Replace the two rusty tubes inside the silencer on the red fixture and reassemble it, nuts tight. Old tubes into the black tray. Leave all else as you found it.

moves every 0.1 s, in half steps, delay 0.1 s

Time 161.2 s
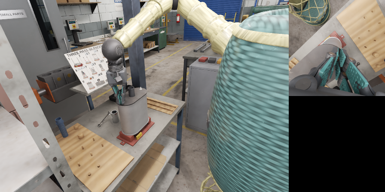C529 R464590408500600500400500494005e540489489

R501498498497400500500e502530517
R501498498497398500500
R501498498497398500500e502528514
R501498498497400500500
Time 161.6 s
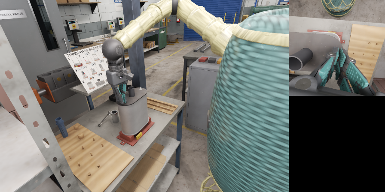C529 R464590408500600500433500425005e540495493

R501498498499400502500e503528512
R501498498499398502500
R500498500497398500500e500524510
R500498500499418502500
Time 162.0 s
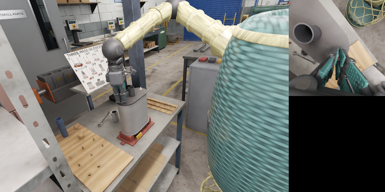C529 R464590408500600500505500400005e540500495

R500498500500460500500
hold
hold
R500498500500506500518
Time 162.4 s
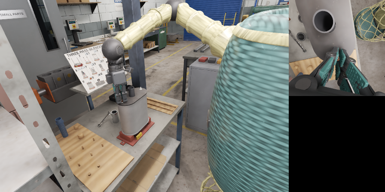C529 R464590408500600500541500409005e540502496

R500498500500518500500e502502501
R501498498500550500500
R501500498500584500500e502486494
R500498497500598500500
